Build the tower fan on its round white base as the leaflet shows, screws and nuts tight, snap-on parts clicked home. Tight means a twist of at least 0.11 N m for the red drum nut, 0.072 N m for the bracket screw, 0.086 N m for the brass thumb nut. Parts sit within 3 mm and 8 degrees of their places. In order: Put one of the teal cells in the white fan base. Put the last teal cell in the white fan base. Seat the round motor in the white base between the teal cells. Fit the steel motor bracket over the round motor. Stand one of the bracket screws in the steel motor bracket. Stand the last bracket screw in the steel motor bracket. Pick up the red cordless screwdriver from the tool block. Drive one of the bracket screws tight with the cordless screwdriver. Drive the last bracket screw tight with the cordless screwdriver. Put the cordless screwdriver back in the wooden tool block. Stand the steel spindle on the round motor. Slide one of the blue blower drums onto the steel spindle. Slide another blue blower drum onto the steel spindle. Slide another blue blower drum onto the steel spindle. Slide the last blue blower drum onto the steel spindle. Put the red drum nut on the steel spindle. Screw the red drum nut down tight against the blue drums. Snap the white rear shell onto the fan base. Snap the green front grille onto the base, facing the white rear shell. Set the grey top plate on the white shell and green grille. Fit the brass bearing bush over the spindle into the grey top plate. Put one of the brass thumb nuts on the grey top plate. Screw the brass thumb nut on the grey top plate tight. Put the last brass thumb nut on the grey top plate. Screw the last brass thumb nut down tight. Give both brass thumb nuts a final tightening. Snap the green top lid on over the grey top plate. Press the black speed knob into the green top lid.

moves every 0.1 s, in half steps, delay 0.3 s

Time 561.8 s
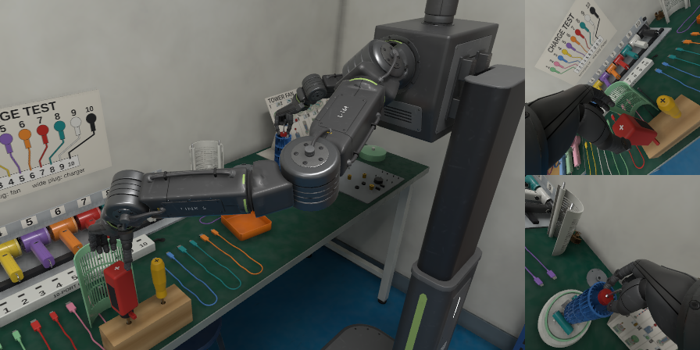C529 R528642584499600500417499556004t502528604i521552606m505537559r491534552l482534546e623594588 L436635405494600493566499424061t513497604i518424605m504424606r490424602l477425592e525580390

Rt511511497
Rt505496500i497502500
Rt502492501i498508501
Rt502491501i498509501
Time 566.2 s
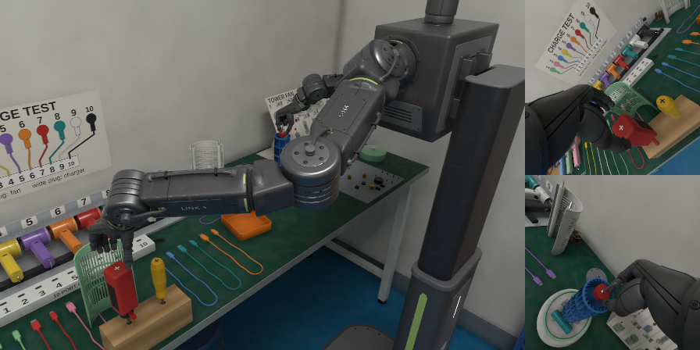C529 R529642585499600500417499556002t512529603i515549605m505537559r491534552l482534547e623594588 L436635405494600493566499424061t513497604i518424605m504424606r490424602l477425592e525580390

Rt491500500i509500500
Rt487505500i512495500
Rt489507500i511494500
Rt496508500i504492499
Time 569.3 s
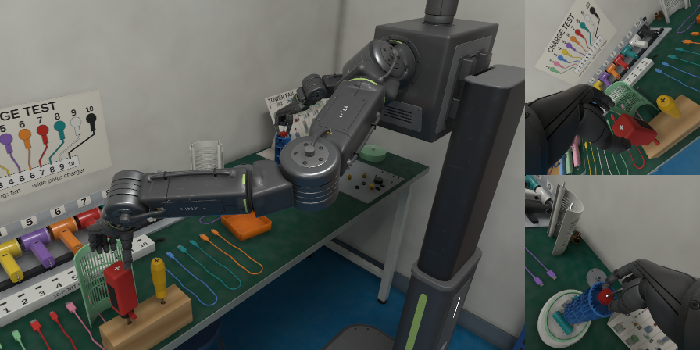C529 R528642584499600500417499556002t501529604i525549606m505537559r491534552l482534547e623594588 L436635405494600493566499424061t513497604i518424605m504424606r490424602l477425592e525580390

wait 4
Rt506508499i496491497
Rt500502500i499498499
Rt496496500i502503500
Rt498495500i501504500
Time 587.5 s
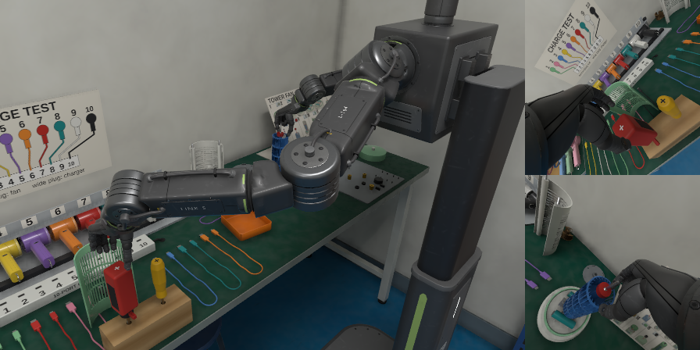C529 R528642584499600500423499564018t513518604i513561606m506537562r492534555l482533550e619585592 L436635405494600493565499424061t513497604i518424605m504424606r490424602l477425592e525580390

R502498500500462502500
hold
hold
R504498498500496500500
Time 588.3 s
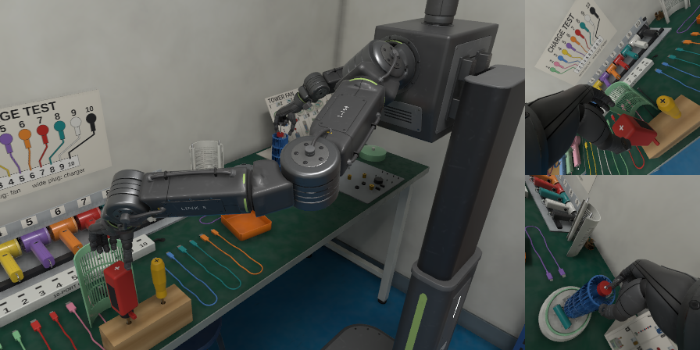C529 R529642584498600500406498535019t513518604i512562606m506537562r492534555l482533550e623582595 L436635405494600493566499424061t513497604i518424605m504424606r490424602l477425592e525580390

Ri500501500
Rt500504500
Rt500504500
hold
Rt499503500i501500500
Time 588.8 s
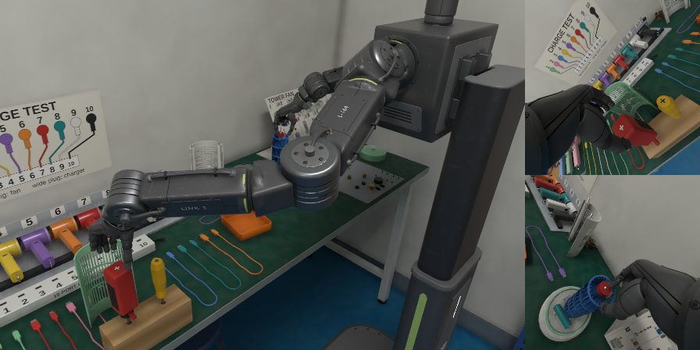C529 R529642584498600500406498534016t513521604i512563605m506537562r492534555l482533550e623581595 L436635405494600493566499424061t513497604i518424605m504424606r490424602l477425592e525580390

Rt499503500
Rt500503500
Rt500503500
Rt500503500
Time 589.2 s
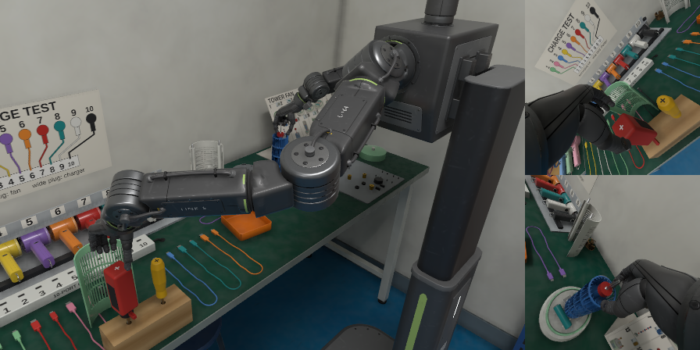C529 R528642584498600500406498534013t513525604i513564605m506537562r492534555l482533550e623581595 L436635405494600493566499424061t513497604i518424605m504424606r490424602l477425592e525580390

Rt500503500i499500500
Rt500503500
Rt500503500
Rt500503500
Rt500503500
Rt500503500
Rt500503500
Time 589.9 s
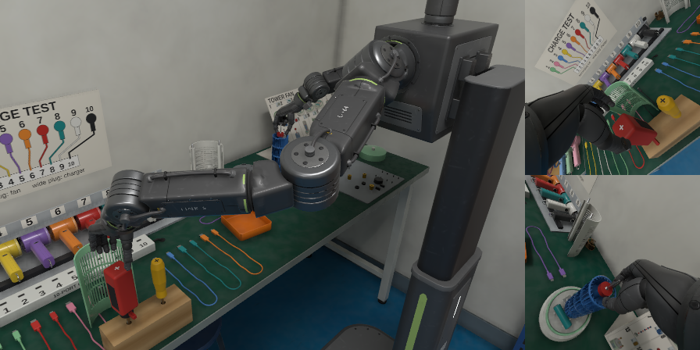C529 R529642584498600500406498534008t513530604i512564605m506537562r492534555l482533550e623581595 L436635405494600493566499424061t513497604i518424605m504424606r490424602l477425592e525580390

Rt500503500
Rt500502500i501498500
Rt501511495i502486497m500500499r500500499l500500499
Rt502516493i502481496m500500497r500500497l501500498
Ri502483496
Rt502514494i502485497m500500497l501501498
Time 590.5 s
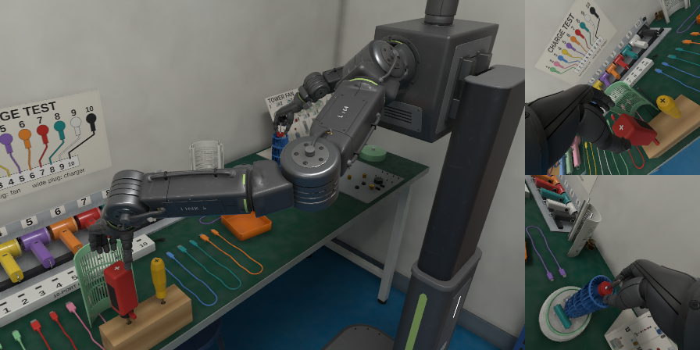C529 R529642584498600500406498534003t513534605i512564605m506537562r492534555l482533550e623581595 L436635405494600493566499424061t513497604i518424605m504424606r490424602l477425592e525580390

Rt502512494i502487496m500500497r500500498l501500498
Rt503515492i503483494r500500498l500500498
Rt500492504i499503502m500500505r500500503l500500503
Ri499501502
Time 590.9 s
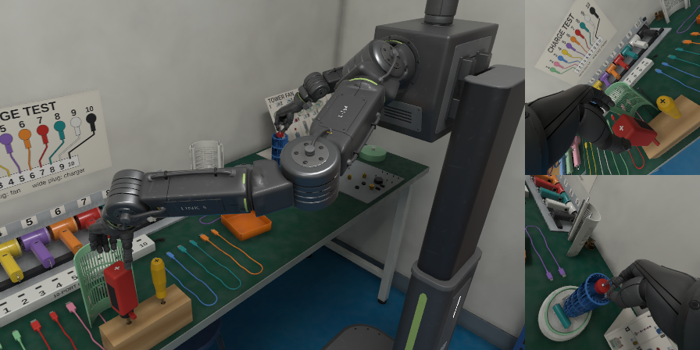C529 R529642585498600500406498534000t512544601i513553604m506537558r492534552l483533547e623581595 L436635405494600493566499424061t513497604i518424605m504424606r490424602l477425592e525580390

Ri499499501
Ri501495500
Ri501494500r500500501
Ri501494500
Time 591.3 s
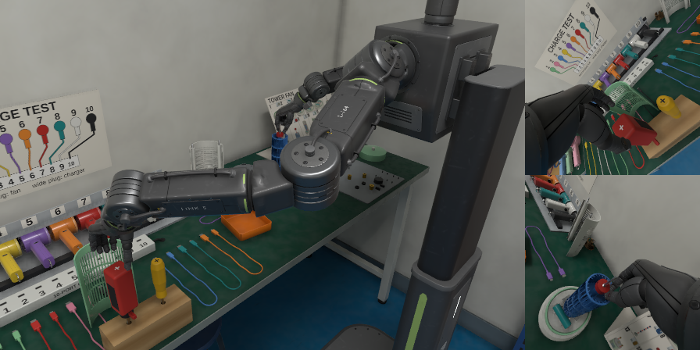C529 R529642584498600501406498534000t512539604i513554606m506537562r492534555l483533549e623581595 L436635405494600493566499424061t513497604i518424605m504424606r490424602l477425592e525580390

Ri501493500
Ri501492499
Rt501506498i502490497
R504498500t502520491i504477489m500500498r500500498l500500499
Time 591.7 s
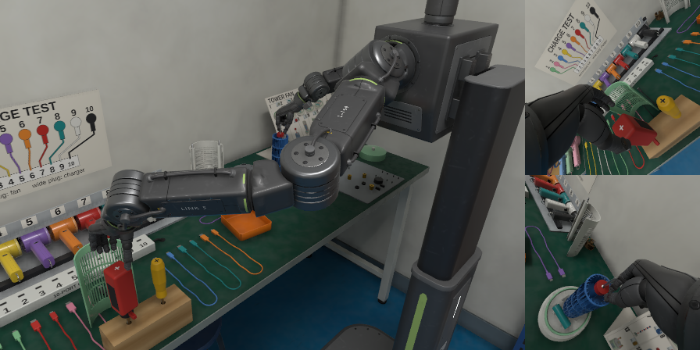C529 R529642585498600501406498534000t512537604i513550606m506537563r492534556l482533550e623581595 L436635405494600493566499424061t513497604i518424605m504424606r490424602l477425592e525580390

Rt505531482i507468480m500500497l500500498
Rt506534478i508465476r500500497
Rt507532478i507467476m500500497l500500498
R502498496t509527480i507472479r500500498l501500498
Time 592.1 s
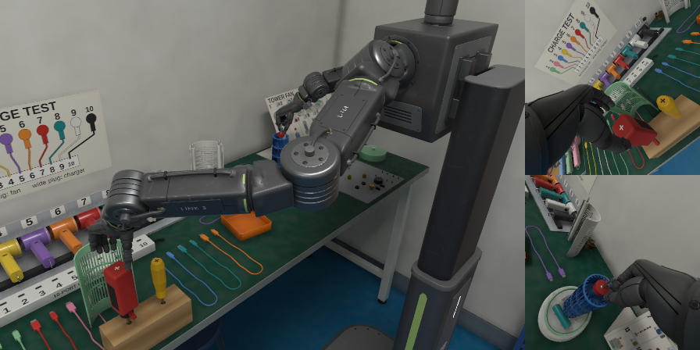C529 R528642585498600500406498534000t512539604i514545606m506537562r492534555l482533549e623581595 L436635405494600493566499424061t513497604i518424605m504424606r490424602l477425592e525580390

Rt507514490i503493496m500500498r500500498
R502500498500502500500t505504497i500502503m500500498r500500498l500500498
R500502496500506500500t504496501i500509506m500500498r500500498l500500498
R501502494500510500500t502488505i499514506m500500498r500500498
R501502494500514500500i500513505m500500498r500500498l500501498
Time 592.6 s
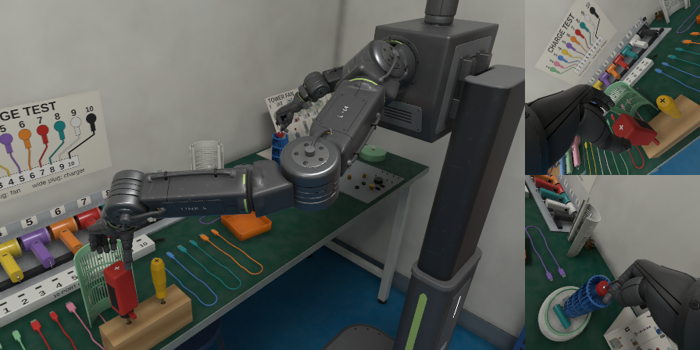C529 R529642585498600500406498534000t508551597i517528596m505539558r492534552l483533547e623581595 L436635405494600493566499424061t513497604i518424605m504424606r490424602l477425592e525580390

R500500496500516500500t502492505m500498499r499501499l500501499
R500502496500516500500r499502500l500501500
R500502498500516500500m500498500r500501501l500500501
R500502498500514500500t503495502m500499501l500500502
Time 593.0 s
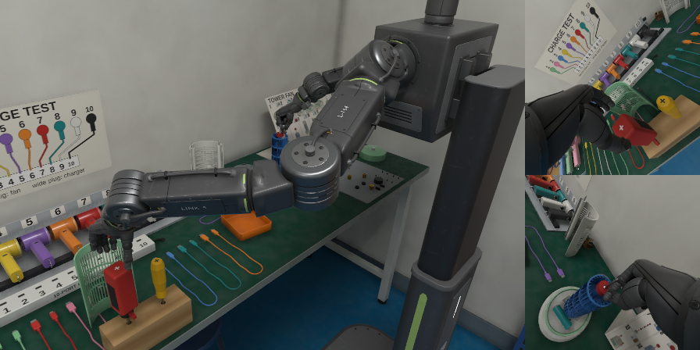C529 R528642584498600500408498539000t508544599i516534601m505540556r492534549l482533544e623582594 L436635405494600493566499424061t513497604i518424605m504424606r490424602l477425592e525580390

R500502498500514500500i501509504m500499501r500500501
R502502498500516500500
R502502498500516500500t502496501r500500501
R500502498500516500500
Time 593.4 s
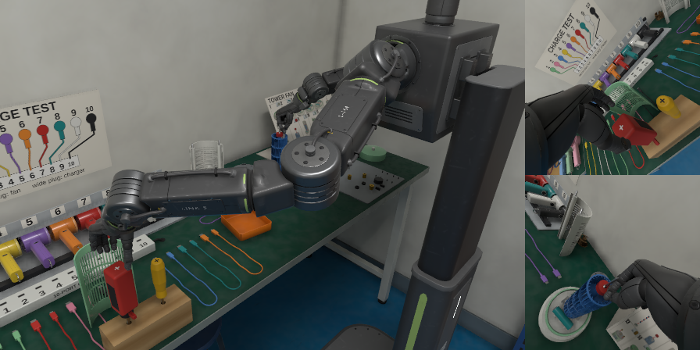C529 R528642584498600500412498547000t508543601i516535601m505538556r492535550l482534545e622583594 L436635405494600493566499424061t513497604i518424606m504424606r490424602l477425592e525580390

R500502496500516500500
R500502498500516500500
R500504498500516500500i501510505
R500504498500516500500t501496502
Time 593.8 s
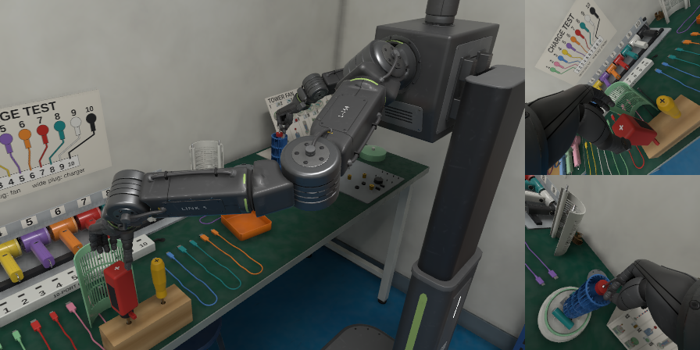C529 R528642584498600500416498554000t508543600i517534601m505537557r492535551l482534546e621585593 L436635405494600493566499424061t513497604i518424605m504424606r490424602l477425592e525580390

R502504498500514498500
R500504498500514500500
R500504498502516500500i502510504
R500504498502516500500
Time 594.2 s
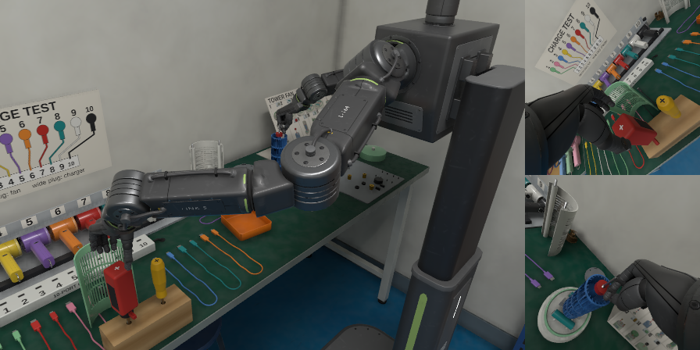C529 R528642584498600500421498561000t508542600i517534601m505537557r492535551l482534546e620586592 L436635405494600493566499424061t513497604i518424605m504424606r490424602l477425592e525580390

R500504498500516500500
R500504498500516500500
R500504498500516500500
R502504498500516498500e487500494
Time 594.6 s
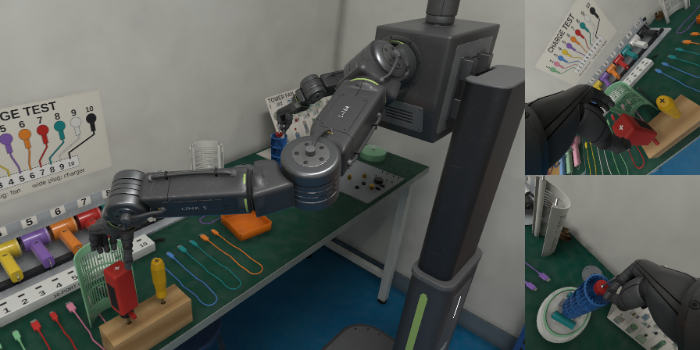C529 R528642584498600501427498568000t507541601i517534601m505537557r492535551l482534546e618587591 L436635405494600493566499424061t513497604i518424605m504424606r490424602l477425592e525580390

R502504498500516498500
R502504498500516500500e484494498
R500504498500516500500
R500504500500516500500e482490500
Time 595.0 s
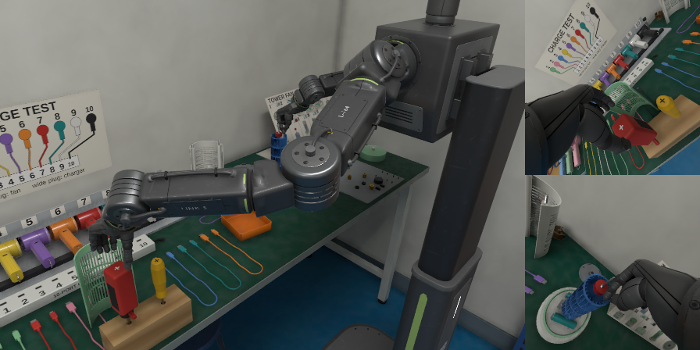C529 R528642584498600501433498574000t507541601i517534601m505537557r492535551l482534546e617588590 L436635405494600493566499424061t513497604i518424605m504424606r490424602l477425592e525580390

R500504500500514500500
R500502500500516500500e482486500
R502502500500516500500
R502500500500516500500e480486498
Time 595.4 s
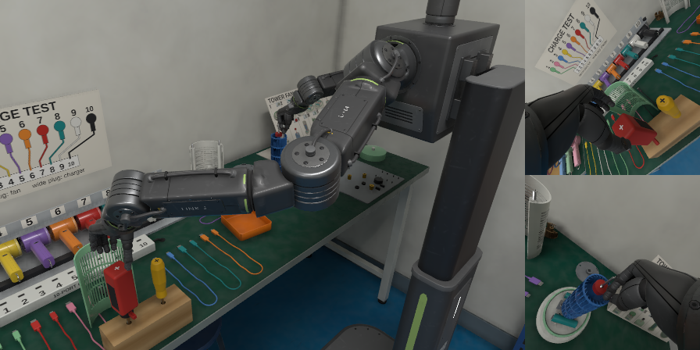C529 R529642584499600501440499580000t508541601i517536602m505537557r492535551l482534546e615587590 L436635405494600493566499424061t513497604i518424605m504424606r490424602l477425592e525580390

R502500500500514500500i501507503
hold
hold
hold
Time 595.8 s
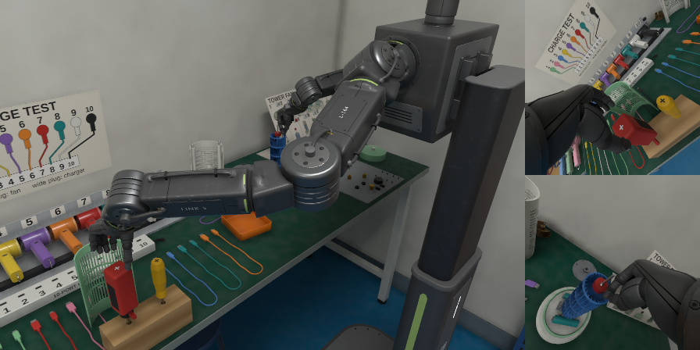C529 R528642584499600501447499585000t508541601i517537602m505537557r492535551l482534546e612585590 L436635405494600493566499424061t513497604i518424605m504424606r490424602l477425592e525580390

Rt502498501
hold
R502500500
hold
Ri500506502
hold
Ri501506502
Rt501495502i501508503m500500501r500500501l500499501
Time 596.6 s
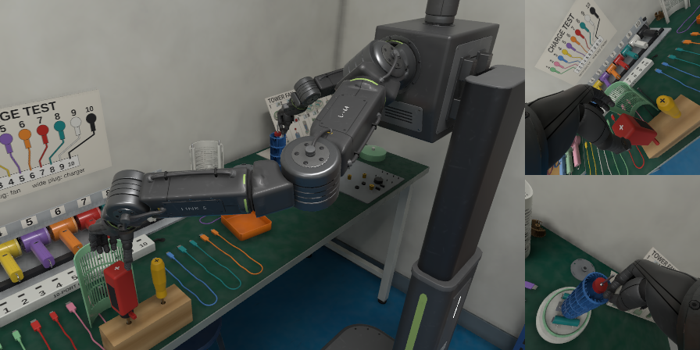C529 R529642584499600501450499587000t508541601i517538603m505537557r492535551l482534546e611584590 L436635405494600493566499424061t513497604i518424606m504424606r490424602l477425592e525580390

Rt501485502i500515504m500500503r500500502l500499502
Rt502477502i500523504m500500505l500499503
Rt502477501i500524503r500500502l501499503
Rt502485501i498521501l500500501
Rt501495501i497511499r500500502l500500501
Ri498501500
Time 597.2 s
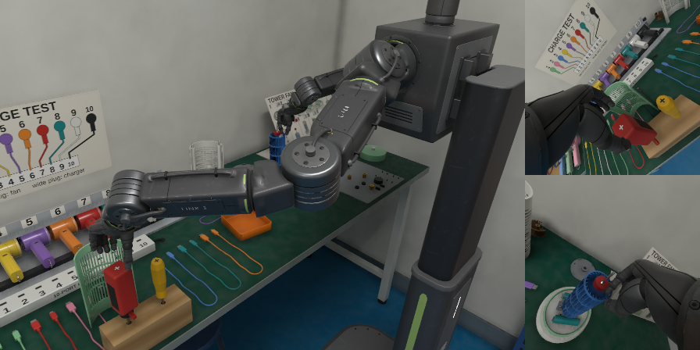C529 R529642584499600501450499587007t509525603i517552606m505537561r492535553l482533548e611584590 L436635405494600493566499424061t513497604i518424605m504424606r490424602l477425592e525580390

Rt501501500i498496500
Rt501501500r500499501
R504498500t501501500
hold
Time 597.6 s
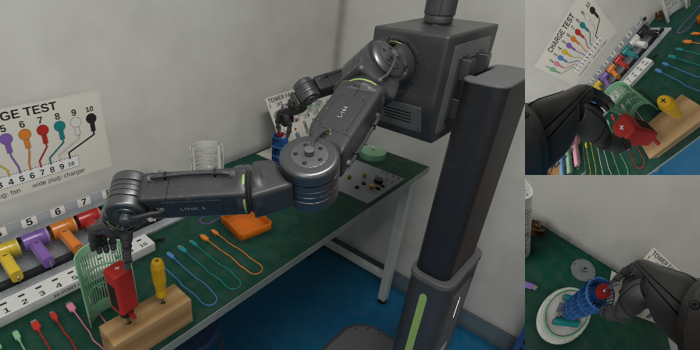C529 R528642584499600501450499587023t510516604i515566606m505537562r492535555l482533550e611584590 L436635405494600493566499424061t513497604i518424605m504424606r490424602l477425592e525580390

Rt501501500i500499500
Ri499499499
hold
R502498500500488500500i499499500e501488506
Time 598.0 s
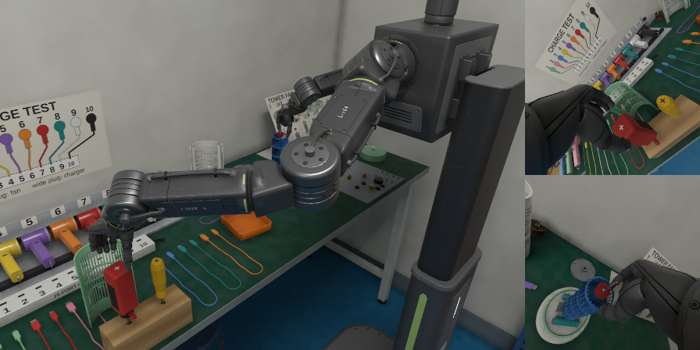C529 R528642584499600501450499587020t511517604i513562606m505537562r492534555l482533550e611584590 L436635405494600493566499424061t513497604i518424605m504424606r490424602l477425592e525580390

R502500500500474500500
R502500500500460500500
R502500500500454500500
R504498500500452500500e524480517
R504498500500450500500
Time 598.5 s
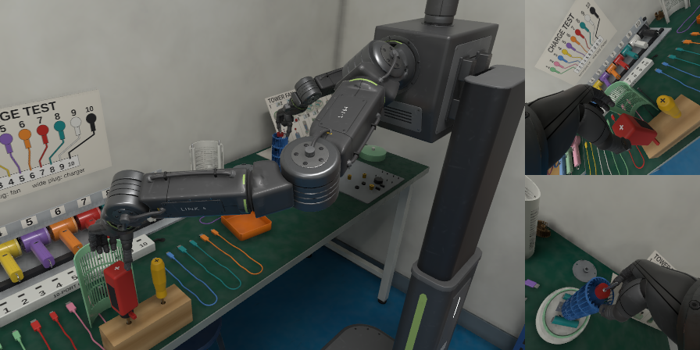C529 R528642584499600501443499582019t512517604i512561606m505537562r492534556l482533550e612583591 L436635405494600493566499424061t513497604i518424605m504424606r490424602l477425592e525580390

R504498500500450502500
R502498500500450502500
R502498500500452502500
R502498500500452502500
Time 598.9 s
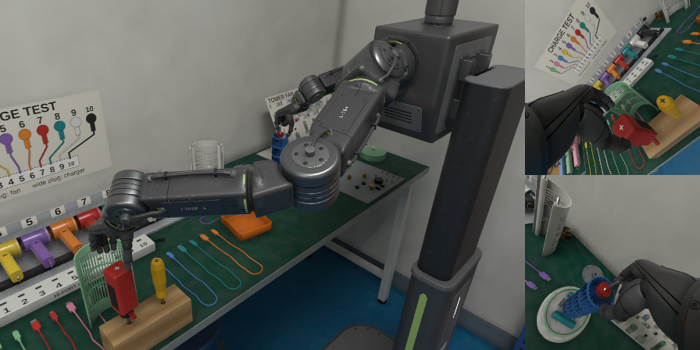C529 R528642584499600501423499564019t512517604i512561606m505537562r492534556l482533550e616580593 L436635405494600493566499424061t513497604i518424605m504424606r490424602l477425592e525580390

R504498500498462500500
hold
hold
Ri501498499
